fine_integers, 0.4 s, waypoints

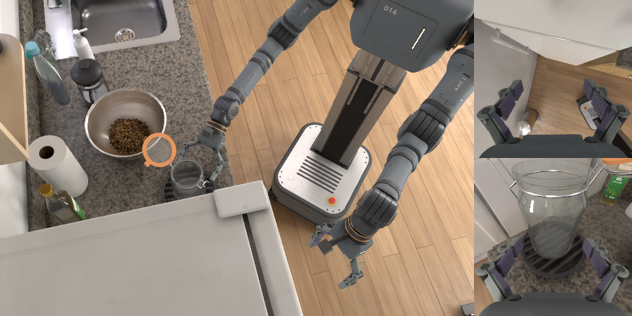R 633 -338 998, 92 6 -39, 7 -100 0, 106. L 749 126 1241, 40 -6 -91, -47 -87 -15, 106. Camera 1063 14 2269, -39 -19 -90, -52 85 4
63318,-33784,99833,-25829,-842,-17115,10600,74853,12563,124060,-29215,7883,-6402,10600

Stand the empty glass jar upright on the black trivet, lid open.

55645,-34315,102049,-25801,-878,-17125,10600,74822,12556,124095,-29209,7875,-6419,10600
